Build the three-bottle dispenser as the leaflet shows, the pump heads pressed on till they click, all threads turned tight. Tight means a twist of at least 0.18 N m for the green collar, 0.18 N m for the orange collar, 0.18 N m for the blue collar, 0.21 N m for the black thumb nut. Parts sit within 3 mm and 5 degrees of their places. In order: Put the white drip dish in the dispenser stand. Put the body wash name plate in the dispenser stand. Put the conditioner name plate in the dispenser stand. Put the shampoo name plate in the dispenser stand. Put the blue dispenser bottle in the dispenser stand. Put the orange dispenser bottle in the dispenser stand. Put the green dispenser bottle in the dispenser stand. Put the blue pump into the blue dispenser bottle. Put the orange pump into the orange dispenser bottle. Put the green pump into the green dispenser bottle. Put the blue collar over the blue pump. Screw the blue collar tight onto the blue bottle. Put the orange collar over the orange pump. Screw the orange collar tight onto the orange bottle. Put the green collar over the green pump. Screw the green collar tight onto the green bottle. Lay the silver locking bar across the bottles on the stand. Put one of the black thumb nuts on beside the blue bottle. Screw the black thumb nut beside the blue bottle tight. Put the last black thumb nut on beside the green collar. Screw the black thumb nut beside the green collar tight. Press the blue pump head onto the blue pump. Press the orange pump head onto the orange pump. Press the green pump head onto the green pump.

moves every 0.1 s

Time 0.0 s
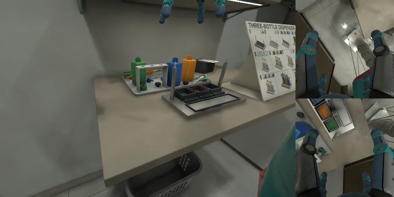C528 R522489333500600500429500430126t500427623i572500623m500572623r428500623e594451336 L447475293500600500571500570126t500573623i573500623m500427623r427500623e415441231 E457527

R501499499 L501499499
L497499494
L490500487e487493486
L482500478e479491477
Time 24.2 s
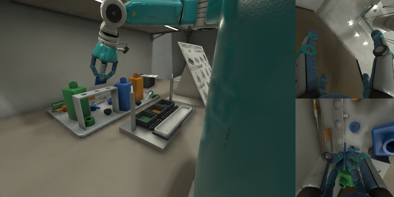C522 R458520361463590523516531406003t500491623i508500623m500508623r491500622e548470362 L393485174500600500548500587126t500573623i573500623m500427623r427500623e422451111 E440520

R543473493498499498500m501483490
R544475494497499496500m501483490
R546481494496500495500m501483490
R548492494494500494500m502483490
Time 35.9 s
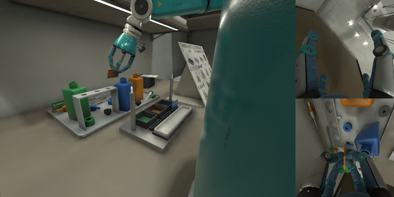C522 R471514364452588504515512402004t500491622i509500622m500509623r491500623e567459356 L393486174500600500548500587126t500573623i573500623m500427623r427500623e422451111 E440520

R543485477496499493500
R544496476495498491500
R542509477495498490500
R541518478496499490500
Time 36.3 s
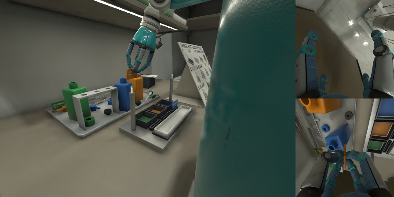C522 R490515354464593497518504402004t500491622i509500622m500509623r491500623e579450349 L393486174500600500548500587126t500573623i573500623m500427623r427500623e422451111 E440520

R539523479496499490500
R539525479495499490500
R538527479495499489500e510495491
R535528481495499489500e507498495
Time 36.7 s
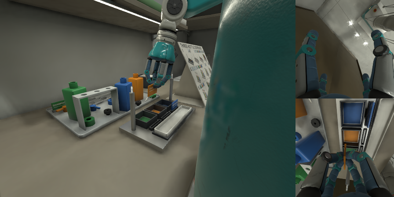C522 R508526346479597491519495402004t500491622i509500622m500509623r491500623e585446343 L393485174500600500548500587126t500573623i573500623m500427623r427500623e422451111 E440520

R531528483495499490500t500509495i487501492m499483489r515501491e502500499
R524526487496499492500
R514523492498500495500
R506516497499500497500i487501492m499483489r515501491
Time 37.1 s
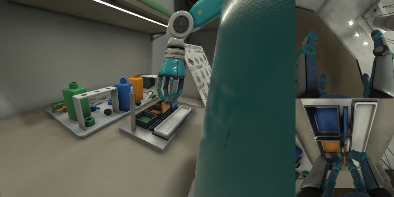C522 R517538341489598486519488402004t500491622i509500622m500508623r491500623e585447344 L393486174500600500548500587126t500573623i573500623m500427623r427500623e422451111 E440520

Ri487501492m499483489r515501491
R500500500i487501492m499483489r515501491
Ri487501492m499483489r515501491
Ri487501492m499483489r515501491
R500500501i487501492m499483489r515501491
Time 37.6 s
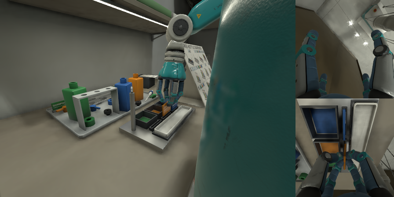C522 R517539341490599486519488403004t500491622i509500622m500508623r491500623e584448344 L393486174500600500548500587126t500573623i573500623m500427623r427500623e422451111 E440520

R500501502i487501492m499483489r515501491
R501502502i487501492m499483489r515501491
R501503501i487502492m499483489r515502491
R500503500i487502492m499483489r515502491
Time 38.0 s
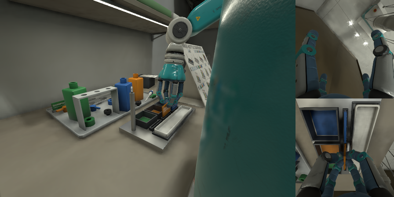C522 R517540342490598486519488403004t500491622i509500622m500508623r491500623e584449345 L393486174500600500548500587126t500573623i573500623m500427623r427500623e422451111 E440520

R500502499i487502492m499483489r515502491
R501502499500500501500i487502492m499483489r515502491
R501502499498499503500i487502492m499483489r515502491
R501501500497499505500i487502492m499483489r515502491
